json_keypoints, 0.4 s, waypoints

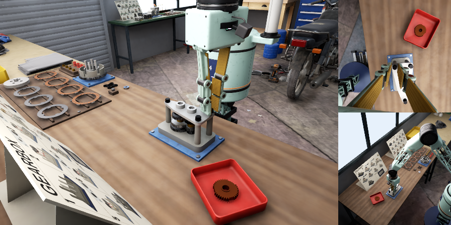R 614 329 949, 0 0 -100, 98 -22 0, 22. Base. Camera 1080 636 1245, -61 -61 -50, -69 72 -3
{"arm": {"points": [614.3, 329.5, 1068.5, 593.5, 334.0, 948.6, 634.4, 324.9, 948.5]}, "base": [0.0, 0.0, 0.000]}

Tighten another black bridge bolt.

{"arm": {"points": [614.3, 329.7, 1068.6, 595.2, 320.0, 948.7, 632.8, 338.9, 948.5]}}
